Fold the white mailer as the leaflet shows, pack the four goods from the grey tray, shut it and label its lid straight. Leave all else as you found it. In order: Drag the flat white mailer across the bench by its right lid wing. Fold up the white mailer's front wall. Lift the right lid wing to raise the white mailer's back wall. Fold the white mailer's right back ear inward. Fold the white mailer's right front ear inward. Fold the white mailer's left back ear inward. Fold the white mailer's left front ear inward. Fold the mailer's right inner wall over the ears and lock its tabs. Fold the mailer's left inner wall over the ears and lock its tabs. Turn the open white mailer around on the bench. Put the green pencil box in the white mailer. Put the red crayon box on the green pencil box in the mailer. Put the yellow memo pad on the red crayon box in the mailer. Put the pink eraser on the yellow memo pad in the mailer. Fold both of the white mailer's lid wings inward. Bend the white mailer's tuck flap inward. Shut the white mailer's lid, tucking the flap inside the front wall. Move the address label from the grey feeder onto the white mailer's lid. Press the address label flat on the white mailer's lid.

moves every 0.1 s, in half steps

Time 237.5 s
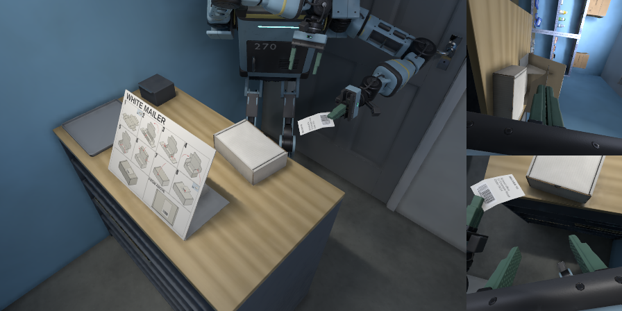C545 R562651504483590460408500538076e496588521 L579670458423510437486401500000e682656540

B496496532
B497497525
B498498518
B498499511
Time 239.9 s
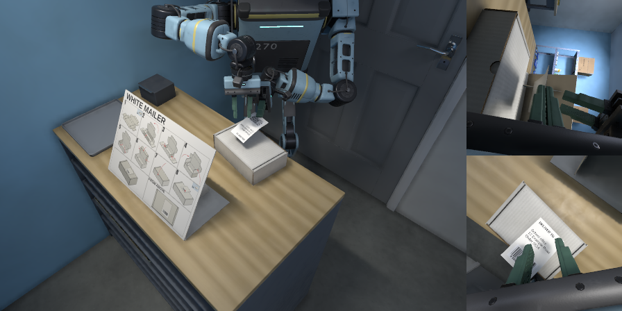C545 R506665458501597474400500496035e444611518 L521676470476513404486401490000e609688523

R453512460 L480532478
R486502486
hold
L500500500
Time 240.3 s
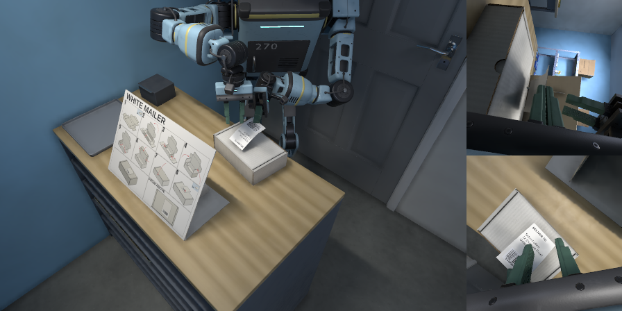C545 R499667453502597476400500493035e442613518 L519680467478513403486401490000e606689524

L499502499
R503504500 L499502499
R506518500 L496508501
R508534500 L490516504
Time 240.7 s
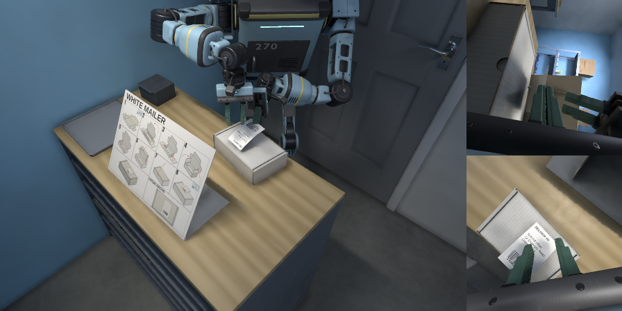C545 R500670453502597476400500493035e442614518 L518682467478513403486402490000e606689524

R508542500e507510493 L493522504500498500500
R510544501 L497524503
R510542501 L501524504
R508542500 L504524504
